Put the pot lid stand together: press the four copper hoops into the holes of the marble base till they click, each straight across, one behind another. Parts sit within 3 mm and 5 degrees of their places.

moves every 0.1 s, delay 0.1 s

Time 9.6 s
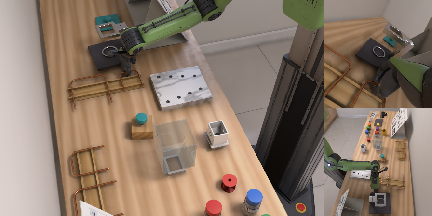C549 R464763525504599488473513595016t515531624i524562625m506562625r490540566e536695534

Rt500505500i500496500m500495500
hold
Rt500505500i500496500m500495500
Rt500504500i500496500m500495500
Rt500504500i500496500m500495500
Rt500505500i500495500m500495500
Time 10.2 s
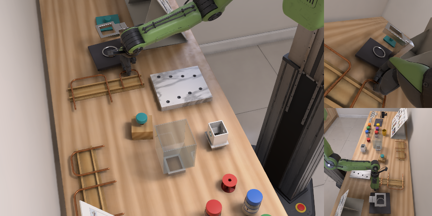C549 R464763525504599488473513595003t515537624i524556625m506554625r490540566e536695534

Rt500503500i500495500
Rt500502499i500500499m500499499
Rt500504498i499500499m500498498r500500498
Rr500500497
Rt500505499i500498500m500497499r500500497
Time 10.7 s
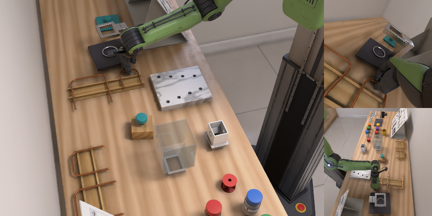C549 R464763525504599488473513595000t515540624i523554625m506552625r490540565e536695534

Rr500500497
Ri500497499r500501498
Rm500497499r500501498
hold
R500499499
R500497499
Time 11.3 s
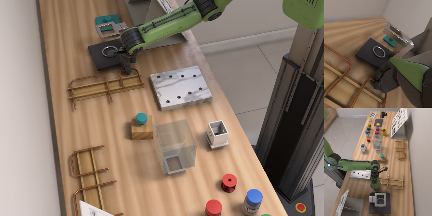C549 R464763525504599488473513595000t515541624i524553625m507551625r490541561e536695534

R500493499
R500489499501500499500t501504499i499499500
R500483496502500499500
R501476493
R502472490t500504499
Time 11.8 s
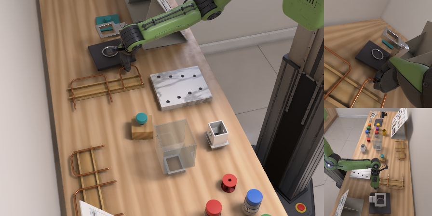C549 R464757524504599490473511596000t515541624i523553625m507551625r490541561e536695535

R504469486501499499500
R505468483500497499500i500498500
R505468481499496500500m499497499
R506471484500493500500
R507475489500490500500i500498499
